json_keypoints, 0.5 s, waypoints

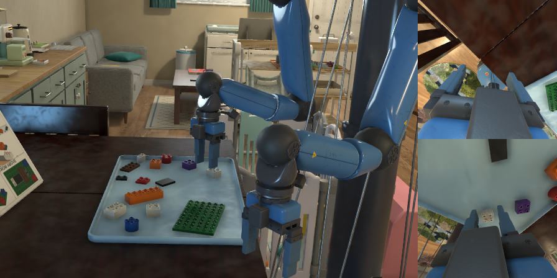R 289 -270 57, 0 0 -100, 9 -100 0, 45. L 539 217 59, 0 0 -100, 0 -100 0, 94. Base. Camera 1181 783 547, -62 -73 -29, -77 64 4
{"right": {"points": [289.3, -269.7, 177.0, 286.1, -237.1, 57.1, 291.9, -302.0, 57.0]}, "left": {"points": [539.3, 217.5, 179.3, 538.8, 160.4, 59.3, 538.7, 274.4, 59.2]}, "base": [0.0, 0.0, 0.000]}

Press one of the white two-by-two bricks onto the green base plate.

{"right": {"points": [283.4, -269.3, 177.5, 280.4, -236.7, 57.6, 286.3, -301.7, 57.5]}, "left": {"points": [535.6, 217.3, 180.7, 535.5, 160.2, 60.8, 535.5, 274.2, 60.7]}, "base": [-0.5, -0.2, 0.000]}
